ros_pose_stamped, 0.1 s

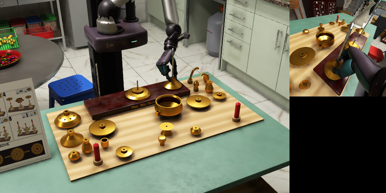R 403 179 80, 40 13 -91, 34 -94 2, 12, tips 16 26 124, 16 62 126, 7 45 62, -11 43 56, -22 42 51. Base. Camera 1672 -467 809, -80 32 -50, 39 92 -3
pose: {position: {x: 0.4035, y: 0.1794, z: 0.0805}, orientation: {x: -0.961, y: -0.172, z: -0.214, w: 0.029}}
gripper: {position: 0.0119}
thumb: {thumb_x: 0.0160, thumb_y: 0.0265, thumb_z: 0.1244}
index: {index_x: 0.0159, index_y: 0.0616, index_z: 0.1261}
middle: {middle_x: 0.0068, middle_y: 0.0451, middle_z: 0.0623}
ring: {ring_x: -0.0105, ring_y: 0.0430, ring_z: 0.0557}
little: {little_x: -0.0221, little_y: 0.0422, little_z: 0.0508}
base: {forward: 0.0000, left: 0.0000, turn_left: 0.000}

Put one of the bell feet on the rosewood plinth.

pose: {position: {x: 0.4027, y: 0.1792, z: 0.0821}, orientation: {x: -0.961, y: -0.172, z: -0.215, w: 0.030}}
gripper: {position: 0.0000}
thumb: {thumb_x: 0.0160, thumb_y: 0.0275, thumb_z: 0.1239}
index: {index_x: 0.0159, index_y: 0.0607, index_z: 0.1256}
middle: {middle_x: 0.0067, middle_y: 0.0446, middle_z: 0.0630}
ring: {ring_x: -0.0107, ring_y: 0.0432, ring_z: 0.0554}
little: {little_x: -0.0217, little_y: 0.0422, little_z: 0.0508}
base: {forward: -0.0002, left: 0.0001, turn_left: 0.000}
